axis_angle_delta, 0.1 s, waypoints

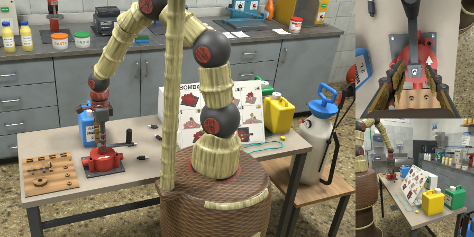R 423 323 109, -1 0 -100, -100 -2 1, 44. Base. Camera -930 528 1012, 81 -32 -50, -33 -94 6

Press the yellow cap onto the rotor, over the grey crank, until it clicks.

position: 0.0 0.0 0.8; rotation: -0.36 -0.93 0.01 0.4
base: 0.0 0.0 0.0
